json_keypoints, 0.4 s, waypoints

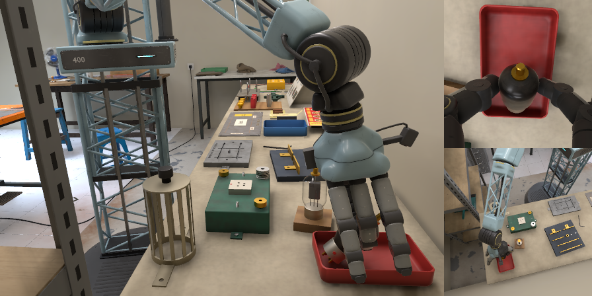R 822 530 75, 4 21 -98, 98 -22 0, 41, tips 0 -33 176, 30 97 175, 0 32 178, -30 102 173. Base. Camera 1281 265 380, -95 9 -31, 11 99 -5
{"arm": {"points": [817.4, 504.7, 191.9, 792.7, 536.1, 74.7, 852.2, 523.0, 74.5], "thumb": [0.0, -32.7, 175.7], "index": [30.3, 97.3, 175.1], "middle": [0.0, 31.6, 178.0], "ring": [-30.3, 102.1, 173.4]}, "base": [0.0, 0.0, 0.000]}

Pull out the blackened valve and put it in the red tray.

{"arm": {"points": [820.3, 519.9, 177.2, 803.2, 549.7, 59.9, 848.1, 539.8, 59.9], "thumb": [0.0, -22.1, 173.2], "index": [30.3, 94.2, 176.3], "middle": [0.0, 16.0, 174.0], "ring": [-30.3, 97.3, 175.2]}}
